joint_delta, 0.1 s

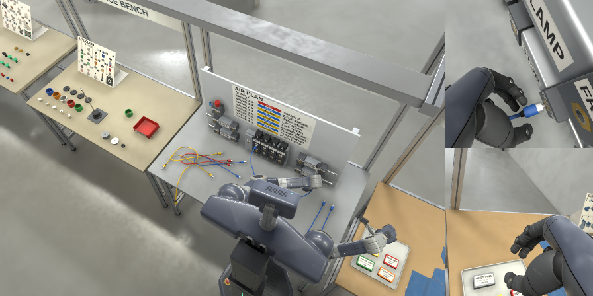R joints 29 23 26 121 17 -96 -7, 408 -454 1101, 32 8 -94, 77 -60 21, 27, tips 15 26 125, 23 68 125, 6 68 125, -10 40 66, -21 39 60. L joints -10 53 -59 55 23 -86 158, 573 -62 913, 39 -46 -80, 0 -87 50, 25, tips 15 -27 124, 24 -67 125, 6 -67 125, -10 -40 66, -22 -39 60. Torso joints 690. Base. Camera -425 -165 2748, 43 33 -84, 54 -84 -6

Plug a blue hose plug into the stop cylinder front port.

R500500500500500500500499t500499500i500500500m500500500r500500500l500500500 L500500500500500500500495t500496500i500505500m500505500r500501499l500500500 B500500500
